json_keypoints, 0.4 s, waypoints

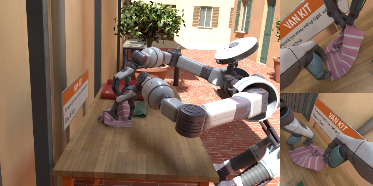R 819 -62 1006, 7 4 -100, 86 50 8, 0, tips 22 52 150, 30 69 153, 6 70 152. L 790 85 908, 1 1 -100, -100 0 -1, 51, tips 21 -22 153, 30 -94 155, 6 -94 155. Base. Camera 708 1617 1459, 0 -97 -26, -100 -1 4
{"right": {"points": [810.5, -66.7, 1125.7, 810.6, -66.7, 1005.2, 827.8, -56.7, 1006.9], "thumb": [22.1, 52.1, 150.3], "index": [29.9, 69.2, 153.4], "middle": [5.7, 69.5, 152.0]}, "left": {"points": [788.9, 84.2, 1027.9, 754.1, 85.2, 907.7, 825.1, 85.3, 908.2], "thumb": [21.3, -22.2, 153.3], "index": [30.3, -93.5, 154.8], "middle": [5.7, -93.7, 155.0]}, "base": [0.0, 0.0, 0.000]}

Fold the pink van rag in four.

{"right": {"points": [810.2, -66.2, 1125.7, 810.1, -66.4, 1005.3, 827.7, -56.1, 1007.0], "thumb": [23.1, 60.3, 147.3], "index": [29.5, 61.0, 150.4], "middle": [5.7, 68.9, 151.7]}, "left": {"points": [785.9, 78.3, 998.7, 751.2, 79.1, 878.5, 822.0, 79.1, 878.9], "thumb": [21.0, -22.1, 154.0], "index": [30.2, -93.0, 154.8]}, "base": [-0.1, 0.0, 0.000]}
